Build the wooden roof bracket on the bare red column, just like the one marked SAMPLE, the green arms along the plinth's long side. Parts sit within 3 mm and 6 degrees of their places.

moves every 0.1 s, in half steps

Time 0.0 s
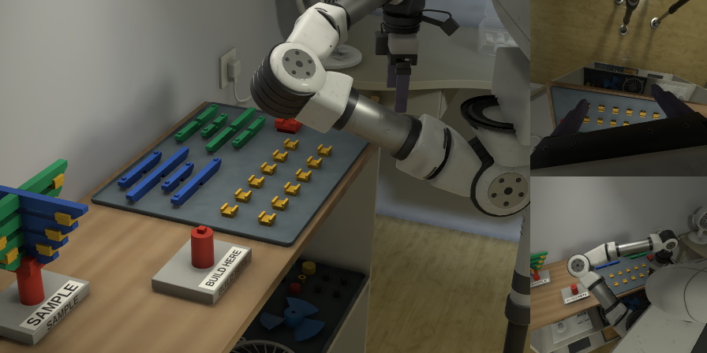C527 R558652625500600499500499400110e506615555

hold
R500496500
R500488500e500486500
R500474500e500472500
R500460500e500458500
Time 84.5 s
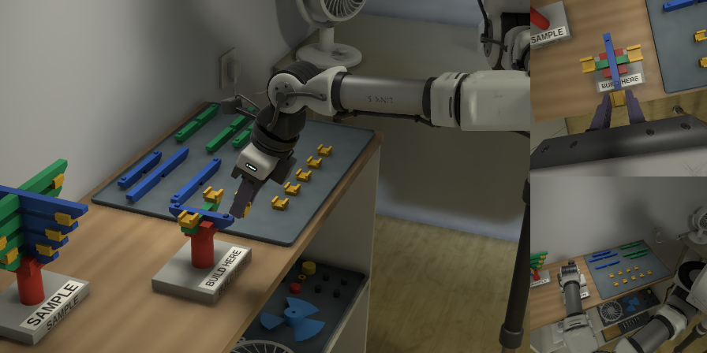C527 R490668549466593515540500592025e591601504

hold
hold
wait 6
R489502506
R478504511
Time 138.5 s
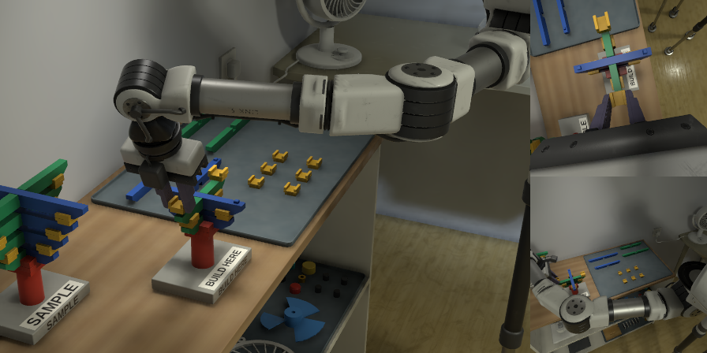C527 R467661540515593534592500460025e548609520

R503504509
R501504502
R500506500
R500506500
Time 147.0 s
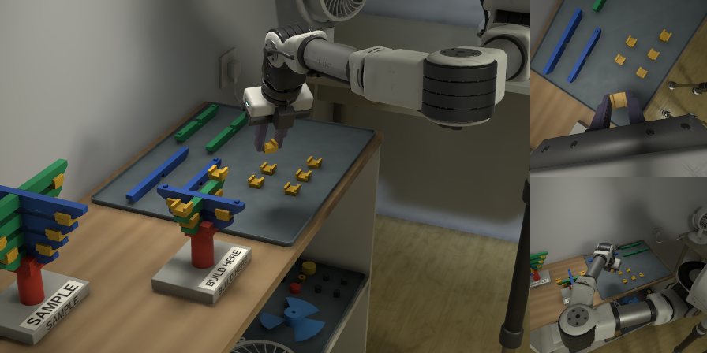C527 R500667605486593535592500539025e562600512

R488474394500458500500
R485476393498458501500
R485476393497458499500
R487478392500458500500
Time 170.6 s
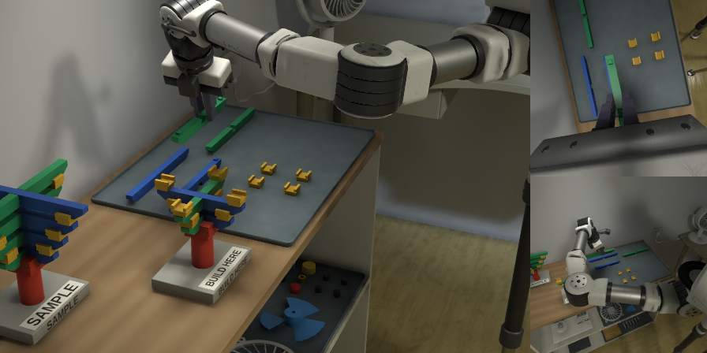C527 R473657616510592537592505461013e535607532

R509484381496502495500
R509486381
R509488381499500496500
R507490382499500496500
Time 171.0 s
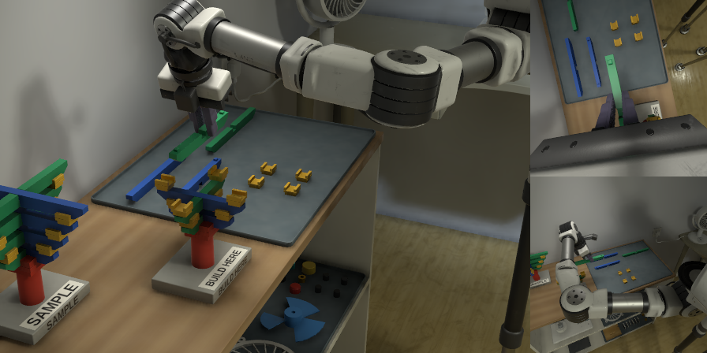C527 R474654589513593535592502460013e544606523

R508496386499500496500
R506502392497500497500
R506508410497500497500
R506514429
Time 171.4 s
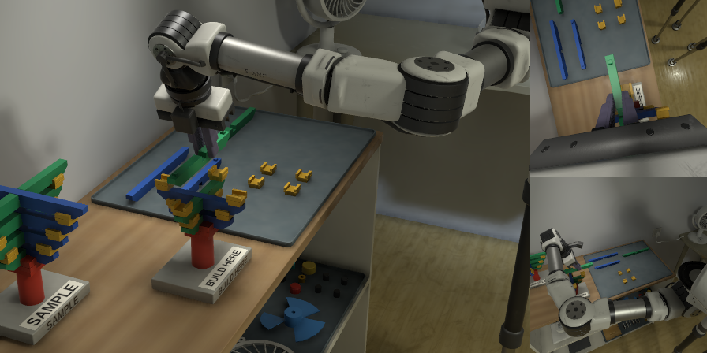C527 R476653570515593535592500460013e552606518

R503520453499500498500
R502522474
R500516494
R500508500
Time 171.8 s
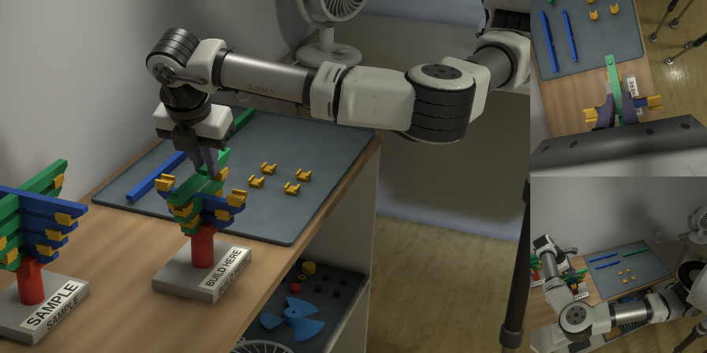C527 R476657562516593534592499460013e554608516

hold
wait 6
R500500500499500498500
R498502501499500496500
hold
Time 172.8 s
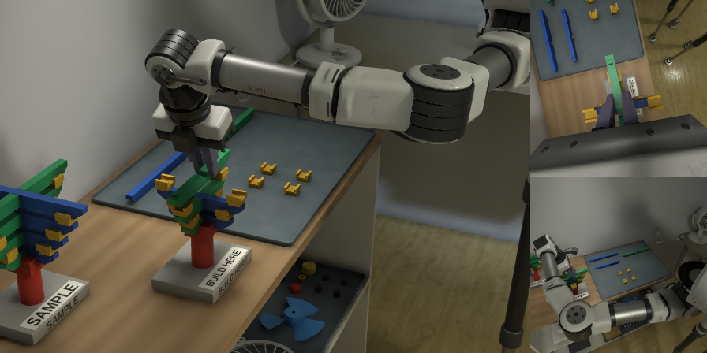C527 R476657562517593534592498460013e553608517

R500504500
R502504499
R502506499
R500508500
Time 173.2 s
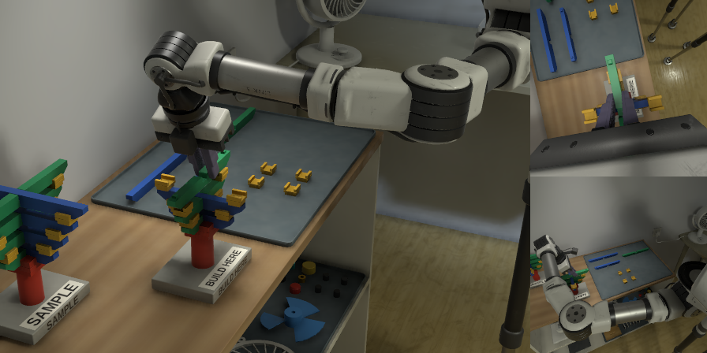C527 R476658562517593534592497460013e553608517

R500510500
hold
hold
R499500498
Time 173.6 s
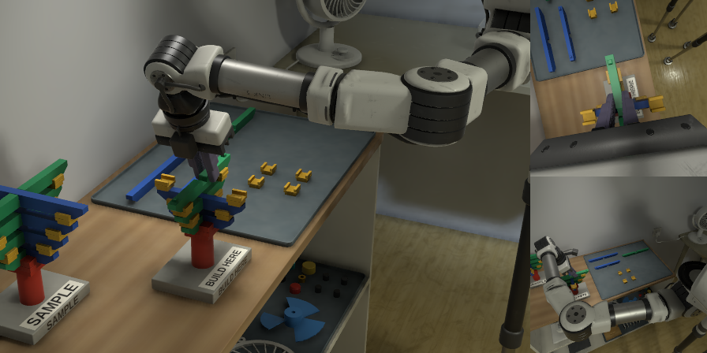C527 R476660562517593534592497460013e553609517

hold
hold
hold
R500500500500500500515
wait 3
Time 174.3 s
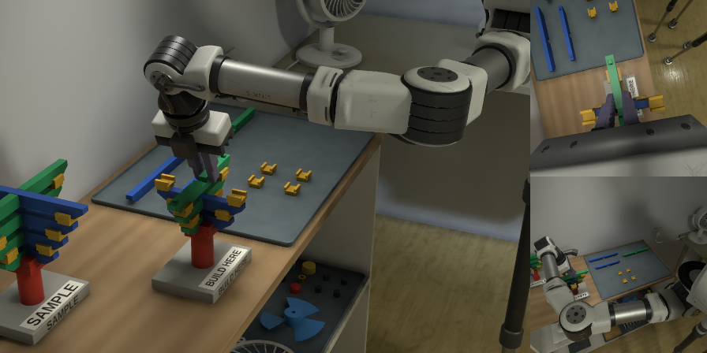C527 R476660562517593534592497460014e553609517

hold
hold
R500496500
R501486502
R499470504
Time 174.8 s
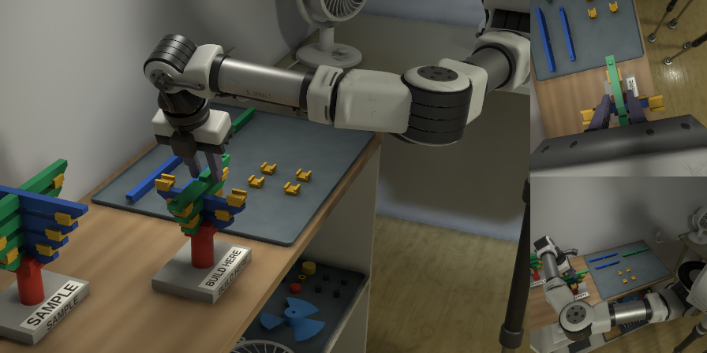C527 R476659562517593534592497460028e553609517

R498454513
R498450532
R495466567
R494492595e470490523
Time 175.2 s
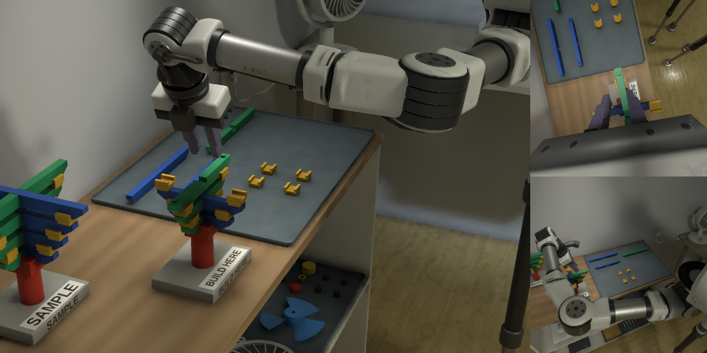C527 R476650568517593534592497461028e550604519

R491518613e460500530
R491532613
R491542613501500502500
R491546611
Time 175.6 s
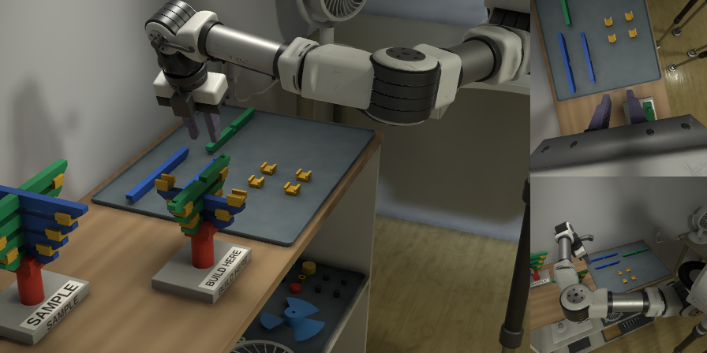C527 R474655590517593533592498460028e542606525

R490552609
R491556606
R492560604
R492562604
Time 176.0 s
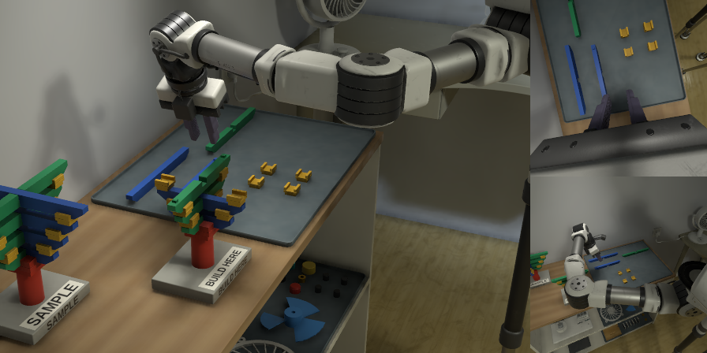C527 R472667612517593533592498460028e532611535

R492564602501500502500
R492568596
R492568585
R494566571
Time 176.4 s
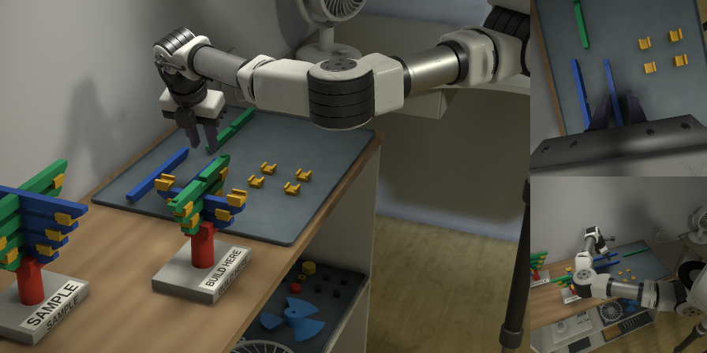C527 R471680631516593533592498460028e524618547

R495560554
R497550535501498502500
R497536518
R500522506501500502500
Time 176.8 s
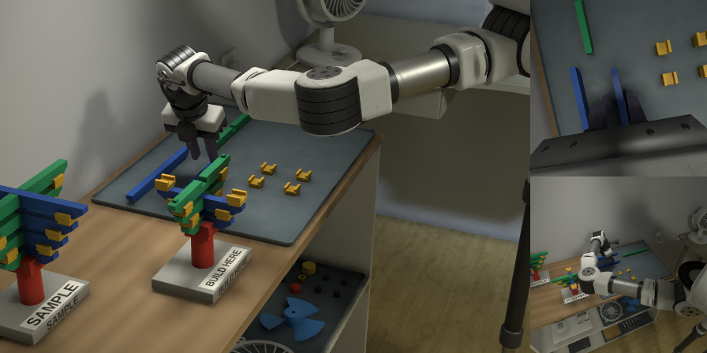C527 R470690639516593534592499461028e521623553

R498510501
R500504500
hold
hold
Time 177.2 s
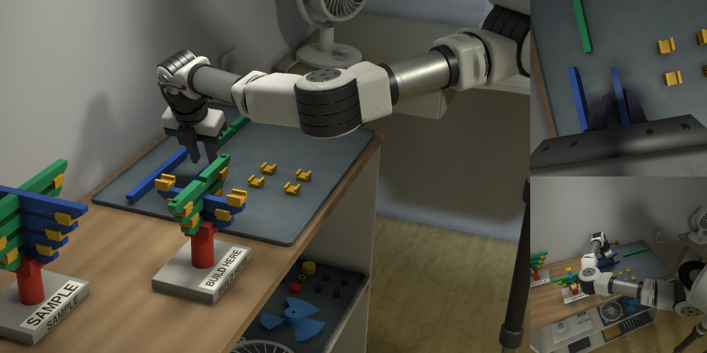C527 R470692639515593534592500460028e521624554

hold
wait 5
R500510500
R500520500
R502528499
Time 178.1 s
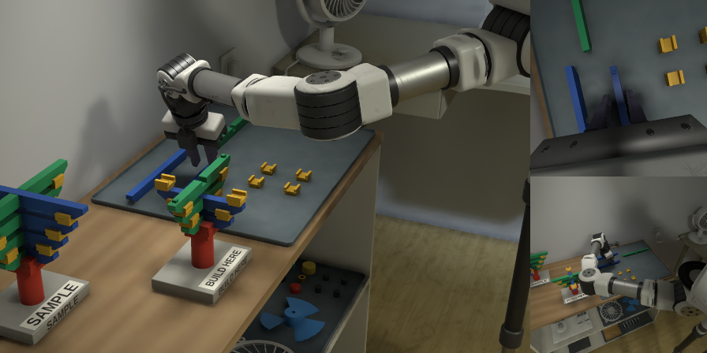C527 R470693639515593534592500460028e521625554

R499526498
R499522498
R500514500
R500508500
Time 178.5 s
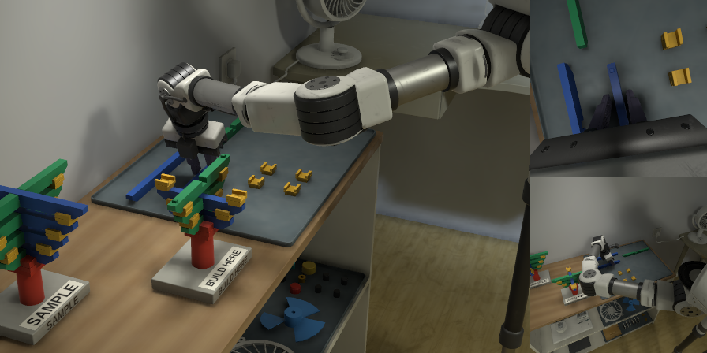C527 R470698639515593534592499460028e522627554

R500504500
hold
hold
R500500500500500500472
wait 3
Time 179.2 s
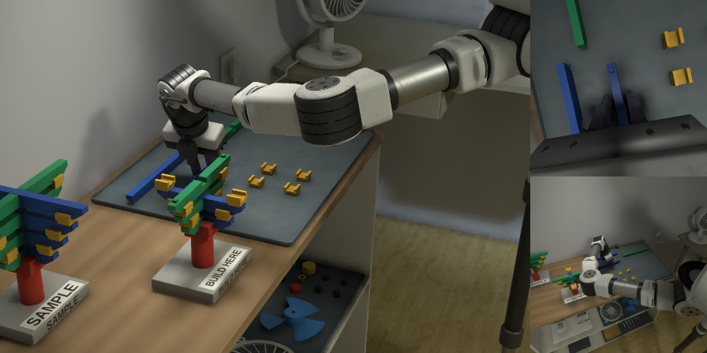C527 R470698639515593534592500460028e522627554

hold
hold
R500498500
R500488500
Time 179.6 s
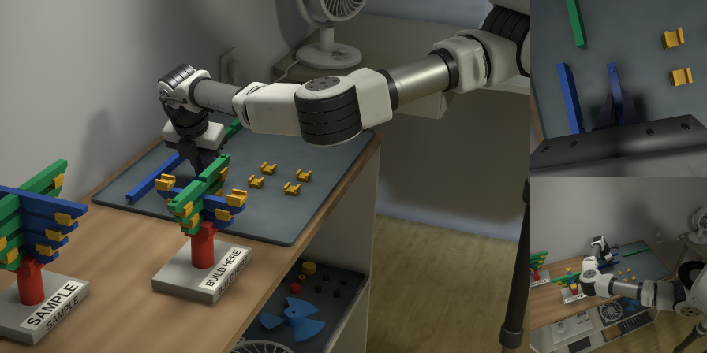C527 R470698639515593534592500460013e522627554

R500472500500498500500
R499448498500490500500
R499428496500482500500
R497412491500472500500
